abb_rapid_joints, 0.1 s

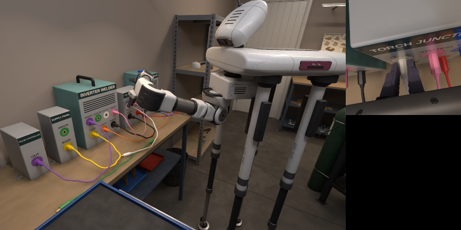R joints -27 109 80 122 100 70 -64, 650 -317 161, 44 -35 -82, -62 -78 0, 14. Torso joints 594. Base. Camera 609 783 558, -19 -90 -39, -98 19 3
MoveAbsJ [-27.2,108.8,80.4,122.3,99.7,70.4,-63.6], vmax, fine, tool0;
g_MoveTo 14.4;
Set_torso [594.0];
Set_base [0.0,0.0,0.0];

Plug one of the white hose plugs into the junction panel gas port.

MoveAbsJ [-27.3,108.8,80.3,122.5,99.6,70.6,-63.8], vmax, fine, tool0;
g_MoveTo 29.4;
